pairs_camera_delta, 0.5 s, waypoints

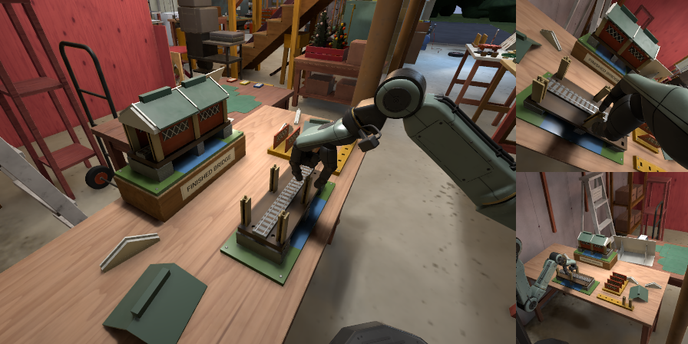R 125 16 590, -2 80 60, -83 -35 44, 15, tips 19 32 149, 21 80 150, 8 53 85, -13 49 77. Base. Camera 508, 2 -81 -59

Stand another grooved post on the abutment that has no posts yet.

position x=+22 y=-68 z=-6 rotation rx=+0.1 ry=-0.4 rz=-0.2 grip=-1 thumb thumb_x=+0 thumb_y=+0 thumb_z=-1 index index_x=+0 index_y=-1 index_z=+0 middle middle_x=+0 middle_y=+0 middle_z=+4 ring ring_x=+0 ring_y=+0 ring_z=+2 | base forward=+0 left=+0 turn_left=+0.0
